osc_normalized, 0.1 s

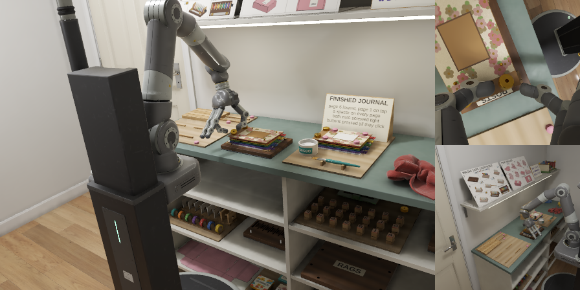R 469 -1 891, -13 -26 -96, -89 45 0, 39, tips 0 -33 158, 30 124 158, 0 30 160, -30 123 159. Base. Camera -722 -909 1435, 71 60 -37, 61 -79 -11

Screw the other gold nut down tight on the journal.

[0.005, -0.004, 0.048, 0.098, -0.053, 0.000, 0.48, 0.000, 0.000, 0.000, 0.000, 0.000, 0.000, 0.000, 0.000, 0.000, 0.000, 0.000, 0.000, 0.000, 0.000, 0.000]
